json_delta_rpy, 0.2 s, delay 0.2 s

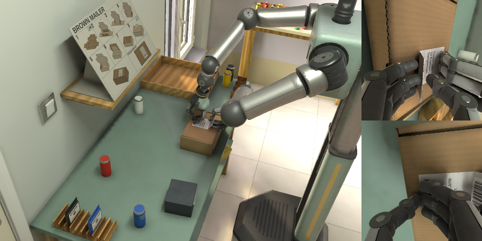R 565 50 894, 14 0 -99, -99 2 -14, 0, tips 0 -9 145, 23 5 145, 0 6 146, -23 5 145. L 471 52 905, 71 -1 -70, 70 -2 71, 6, tips 0 16 147, 23 -15 147, 0 -7 146, -23 -15 146. Base. Camera 244 1423 2023, 21 -75 -63, -95 -31 4

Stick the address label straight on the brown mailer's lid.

{"left": {"position": {"x": 0.0, "y": -0.4, "z": 0.2}, "grip": 0.00, "thumb": {"thumb_x": 0.0, "thumb_y": 1.5, "thumb_z": 0.2}, "index": {"index_x": 0.0, "index_y": -1.6, "index_z": 0.0}, "middle": {"middle_x": 0.0, "middle_y": -1.5, "middle_z": -0.3}, "ring": {"ring_x": 0.0, "ring_y": -1.6, "ring_z": 0.0}}}
